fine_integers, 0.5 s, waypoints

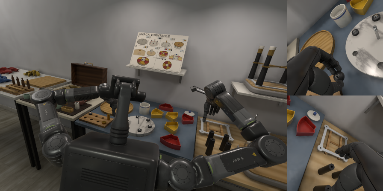R 539 -389 194, 0 0 -100, 92 -39 0, 96, tips 15 -12 123, 21 106 124, 4 106 125, -13 107 122, -28 104 102. L 571 171 92, 1 1 -100, -98 19 -1, 19, tips 15 -27 124, 24 -61 126, 7 -61 125, -10 -43 56, -22 -42 51. Base. Camera -282 -138 594, 92 14 -37, 18 -98 8
53947,-38852,19404,26197,17300,42,9600,1499,-1203,12307,2110,10565,12424,397,10633,12532,-1253,10669,12163,-2813,10436,10222,57093,17066,9225,-19954,24121,41,1869,1494,-2721,12432,2448,-6062,12591,660,-6117,12506,-978,-4319,5571,-2210,-4218,5070,0,0,0

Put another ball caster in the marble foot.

53937,-38896,19403,26198,17304,50,9600,1492,-1200,12307,2113,10562,12425,393,10631,12533,-1256,10666,12164,-2816,10434,10224,54394,8014,6208,-20112,24078,46,398,1650,-4364,11961,2235,-5037,12262,595,-5419,12223,-991,-4256,5581,-2163,-4178,5107,-11,-21,-6
